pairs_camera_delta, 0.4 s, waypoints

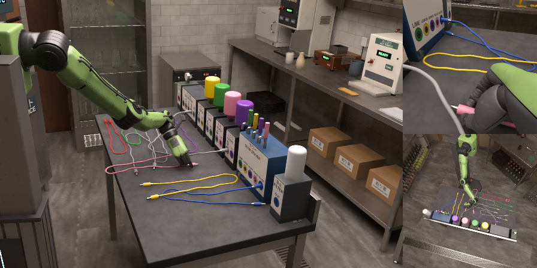R -46 128 1682, 43 76 49, 21 44 -87, 3, tips 16 34 123, 16 60 125, 6 45 63, -10 42 56. Base. Camera 845, 4 -90 -42

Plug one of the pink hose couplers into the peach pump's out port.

position x=+0 y=+0 z=+0 rotation rx=+0.0 ry=+0.0 rz=+0.1 grip=-3 thumb thumb_x=+0 thumb_y=+8 thumb_z=-3 index index_x=+1 index_y=-7 index_z=-2 middle middle_x=+0 middle_y=+0 middle_z=+0 ring ring_x=+0 ring_y=+0 ring_z=+0 | base forward=+0 left=+0 turn_left=+0.0
